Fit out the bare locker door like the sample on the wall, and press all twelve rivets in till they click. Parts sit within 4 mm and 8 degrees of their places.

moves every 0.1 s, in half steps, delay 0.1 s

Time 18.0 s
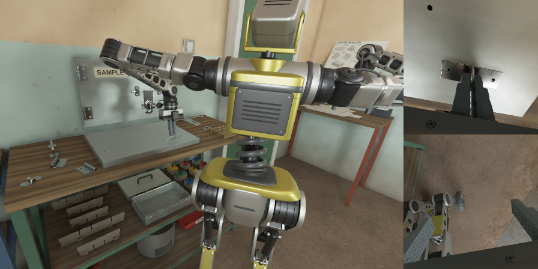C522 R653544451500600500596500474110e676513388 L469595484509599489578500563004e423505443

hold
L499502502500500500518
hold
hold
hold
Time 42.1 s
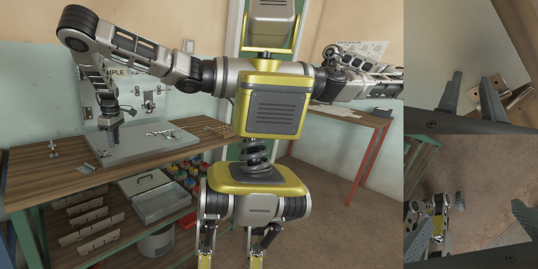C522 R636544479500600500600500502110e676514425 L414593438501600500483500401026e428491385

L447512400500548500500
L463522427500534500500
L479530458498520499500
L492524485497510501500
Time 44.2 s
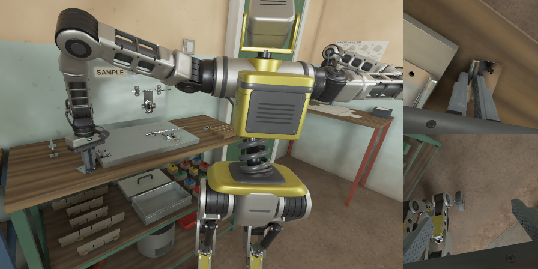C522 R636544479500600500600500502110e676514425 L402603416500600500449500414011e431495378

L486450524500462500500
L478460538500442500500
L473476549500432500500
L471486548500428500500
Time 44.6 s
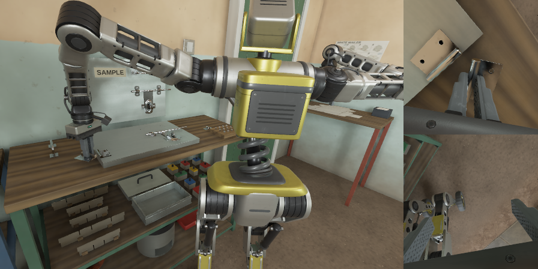C522 R636544479500600500600500502110e676514425 L399594422500600500479500402011e432491378

L474492547500428500500
L474492547500428500500
L474492547500428500500
L471492548500428500500
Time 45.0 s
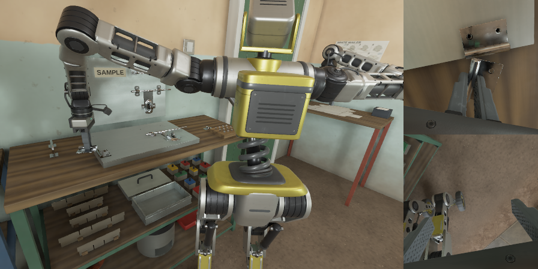C522 R636544479500600500600500502110e676514425 L393592432500600500531500405011e427493386

L471492548500426500500
L473490549502426501500
L474490547502428501500
L472492546500428500500
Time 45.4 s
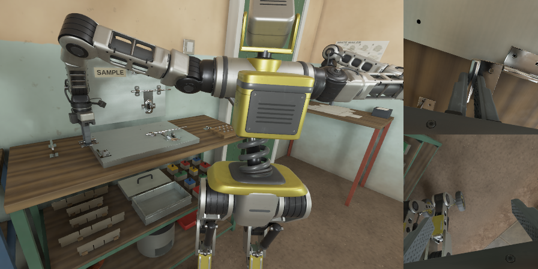C522 R636544479500600500600500502110e676514425 L387590443500600500576500434011e423495393

L471492548500428500500
L474492547500428500500
L474490547500428500500
L474490547500426500500
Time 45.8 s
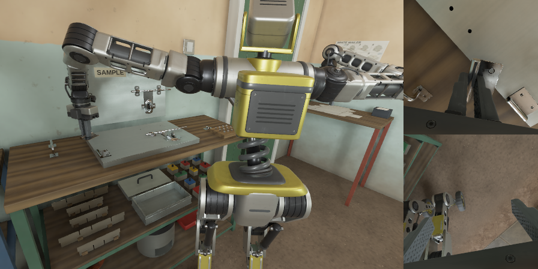C522 R636544479500600500600500502110e676514425 L381588453500600500598500482011e420499401

L473492549500426500500
L472494546500428500500
L472496546500430500500
L476502544500434500500
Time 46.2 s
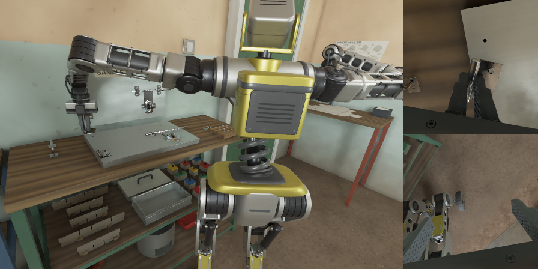C522 R636544479500600500600500502110e676514425 L375587463501600500594499535011e417506409

L481520533499450502500
L488532519499468502500
L494524508502486501500
L498508504502496501500
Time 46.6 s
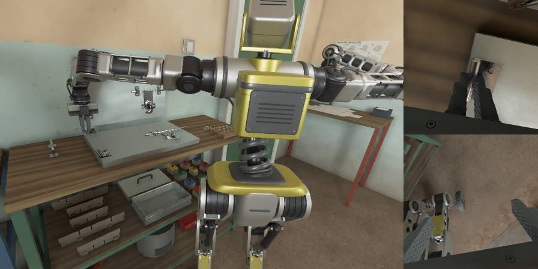C522 R636544479500600500600500502110e676514425 L372591469500600500578500563011e416514416

hold
hold
hold
hold
L507512490
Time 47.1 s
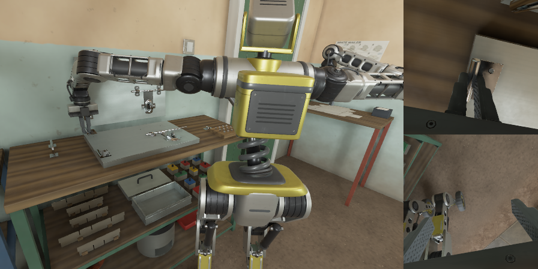C522 R636544479500600500600500502110e676514425 L372591469500600500577500563011e416514417

L513524482
L512526486
L504522496
L502518501
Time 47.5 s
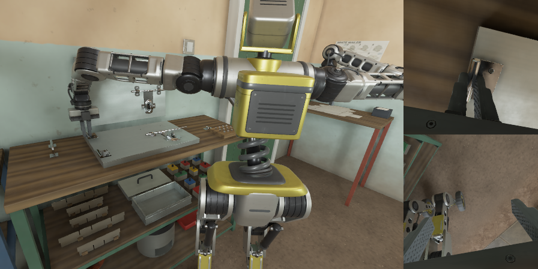C522 R636544479500600500600500502110e676514425 L374596467500600500577500563011e416513415

L500512500
hold
hold
L500500500498500499513
hold
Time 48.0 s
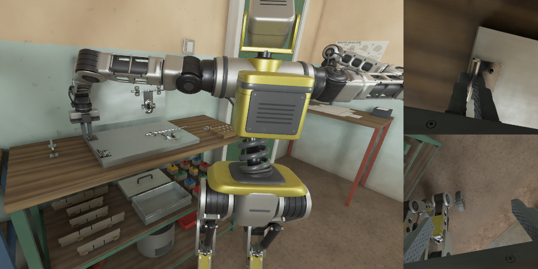C522 R636544479500600500600500502110e676514425 L374598467500600500578500563011e416514416

hold
hold
L498498499
L490480488
L477462475
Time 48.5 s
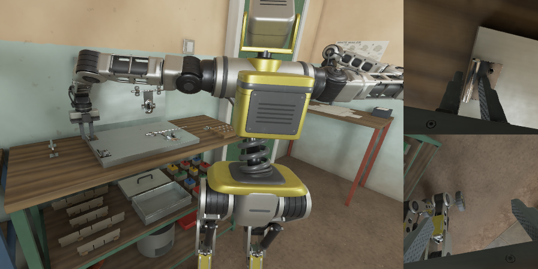C522 R636544479500600500600500502110e676514425 L374598467500600499578500563024e416514416

L451458446502502501500
L429468419
L416478404500504500500
L420486410
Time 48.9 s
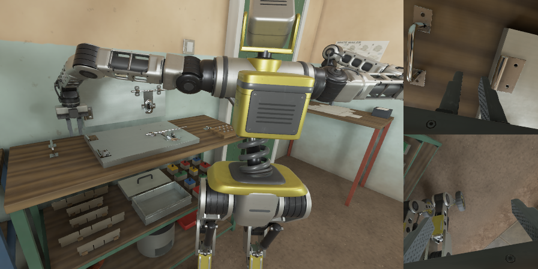C522 R636544479500600500600500502110e676514425 L364590456500600500578500563024e416510413

L439504434
L463520459500502500500
L483518480
hold
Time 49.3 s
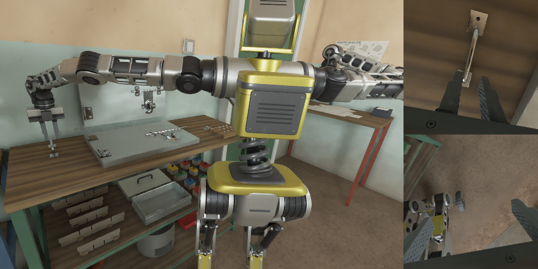C522 R636544479500600500600500502110e676514425 L351590442501600501579499561024e416517418

hold
hold
hold
hold
L500516500
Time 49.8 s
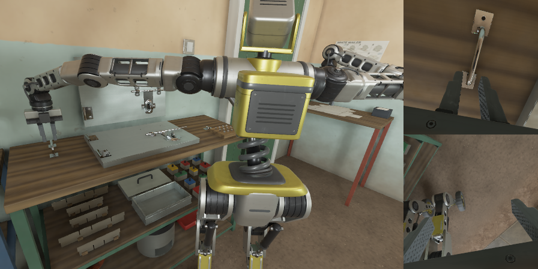C522 R636544479500600500600500502110e676514425 L350591441500600500579499561024e416518418

L502530501
L502532501
L500522500
L500516500
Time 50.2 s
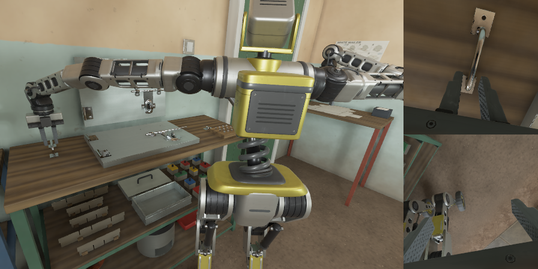C522 R636544479500600500600500502110e676514425 L351596441500600500579499561024e416521420

L500512500
hold
L500500500500500500476
hold
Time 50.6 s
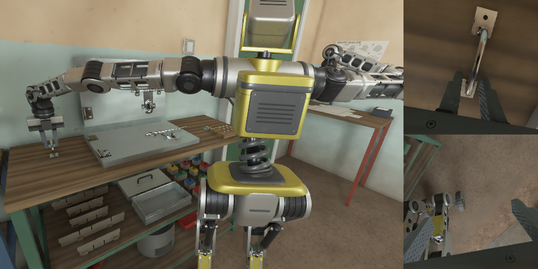C522 R636544479500600500600500502110e676514425 L351598441500600500579500561024e417523421

hold
hold
L502496501
L506478505500502500500
L513458513500508500500
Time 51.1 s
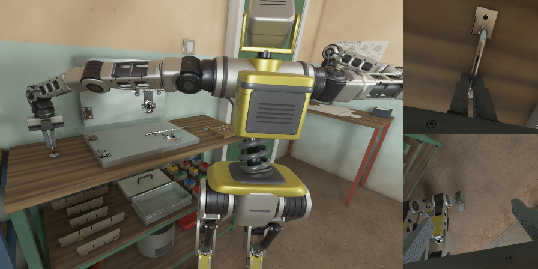C522 R636544479500600500600500502110e676514425 L351598441501600500579499561008e417522421

L537454537500522500500
L562460558500536500500
L580472576500544500500
L588482582500548500500
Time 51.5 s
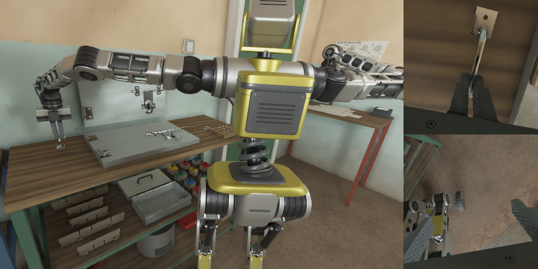C522 R636544479500600500600500502110e676514425 L358590448500600500588500548008e416511413

L591488586501552498500e501496489
L589488585501552498500e499506502
L589490585501550498500e497512514
L590492583498550499500e497522519
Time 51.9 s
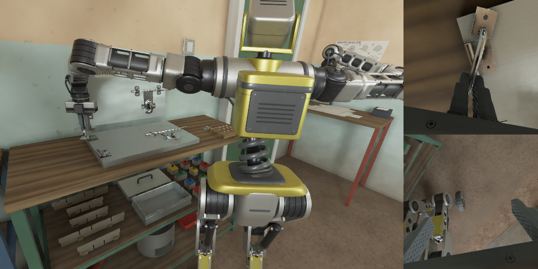C522 R636544479500600500600500502110e676514425 L377586466500600500599500513008e417507411

L591488586500550500500
L591488586501550498500
L590490583501550498500
L589490585500550500500
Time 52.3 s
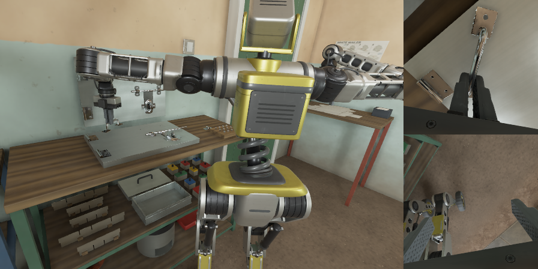C522 R636544479500600500600500502110e676514425 L396584484500600499597500476008e416514417

L587490584500550500500
L587490584500550500500
L587494582500548500500
L580500576502546501500
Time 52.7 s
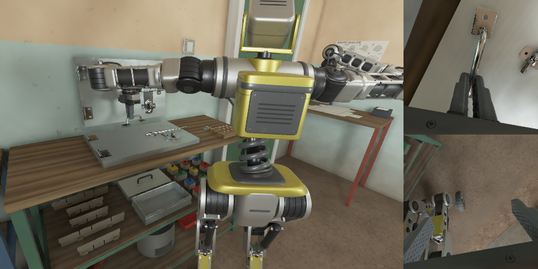C522 R636544479500600500600500502110e676514425 L415582502500600499582500442008e418525430

L559514556503534499500
L537526534501520498500
L517522515500510500500
hold
